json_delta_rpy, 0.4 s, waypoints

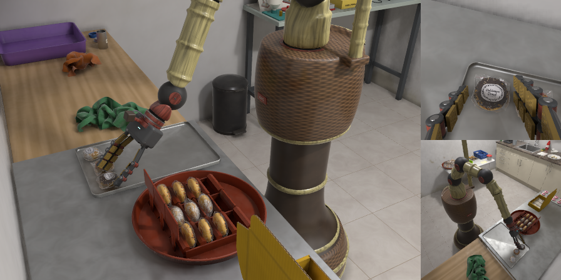R 810 189 41, 72 5 -69, 22 -96 16, 70. Base. Camera 980 1226 778, -36 -77 -53, -91 43 -1

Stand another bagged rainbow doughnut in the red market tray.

{"arm": {"position": {"x": 0.6, "y": -0.7, "z": -10.4}, "grip": 0.50}}
